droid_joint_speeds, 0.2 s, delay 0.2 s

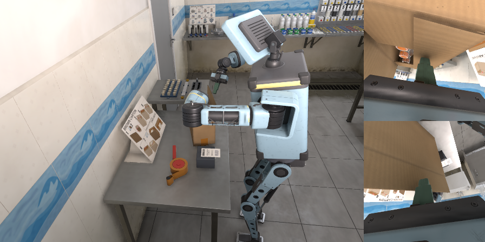R joints 98 82 -92 128 113 -52 -41, 359 -243 310, 16 65 -74, -97 23 -1, 0. L joints 101 16 -104 102 62 -36 35, 448 -116 258, 28 -65 -71, 92 40 0, 0. Torso joints 503. Base. Camera 75 1152 1044, 30 -77 -56, -95 -32 -7

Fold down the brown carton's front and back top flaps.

[0.24, -0.29, -0.36, -0.27, 0.03, 0.13, -0.04, 1.00, -0.01, 0.00, -0.01, -0.03, 0.03, 0.02, -0.03, 1.00, 0.001, 0.000, 0.000, 0.00]
